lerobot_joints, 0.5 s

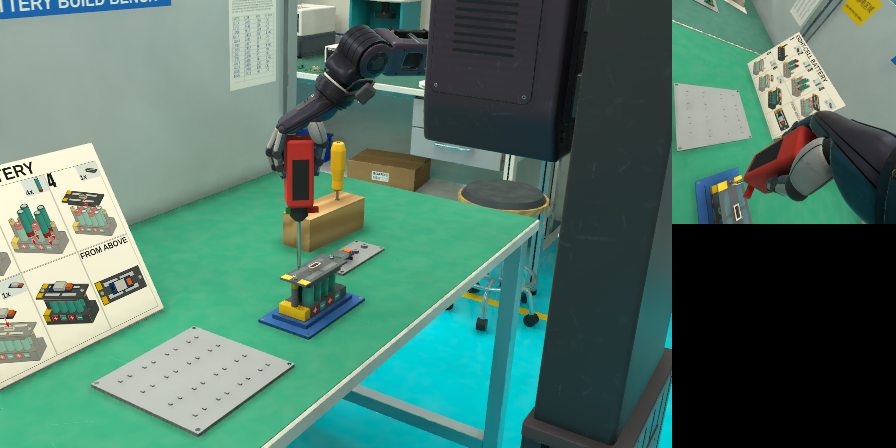R joints 52 57 -70 133 47 -64 36, 403 -102 264, -1 -1 -100, 77 63 -1, 35, tips 9 15 104, 19 63 105, 4 64 105, -10 65 103, -23 59 92. Torso joints 833. Base. Camera -261 820 605, 51 -79 -35, -83 -55 3
{"j1.pos": 52.5, "j2.pos": 57.4, "j3.pos": -69.8, "j4.pos": 132.8, "j5.pos": 46.8, "j6.pos": -63.6, "j7.pos": 35.9, "grip.pos": 44, "thumb_x.pos": 9.3, "thumb_y.pos": 15.5, "thumb_z.pos": 104.2, "index_x.pos": 18.5, "index_y.pos": 62.6, "index_z.pos": 105.3, "middle_x.pos": 4.3, "middle_y.pos": 64.3, "middle_z.pos": 105.1, "ring_x.pos": -10.2, "ring_y.pos": 64.9, "ring_z.pos": 102.8, "little_x.pos": -23.4, "little_y.pos": 58.9, "little_z.pos": 91.5, "t1.pos": 832.7, "forward.pos": 0.0, "left.pos": 0.0, "turn_left.pos": 0.0}

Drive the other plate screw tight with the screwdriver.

{"j1.pos": 51.8, "j2.pos": 57.0, "j3.pos": -70.0, "j4.pos": 132.6, "j5.pos": 45.3, "j6.pos": -63.2, "j7.pos": 36.1, "grip.pos": 25, "thumb_x.pos": 17.6, "thumb_y.pos": 61.4, "thumb_z.pos": 81.2, "index_x.pos": 17.3, "index_y.pos": 36.0, "index_z.pos": 96.3, "middle_x.pos": 3.4, "middle_y.pos": 48.3, "middle_z.pos": 100.0, "ring_x.pos": -9.3, "ring_y.pos": 55.6, "ring_z.pos": 100.9, "little_x.pos": -23.3, "little_y.pos": 58.7, "little_z.pos": 91.5, "t1.pos": 832.8, "forward.pos": 0.0, "left.pos": 0.1, "turn_left.pos": 0.0}
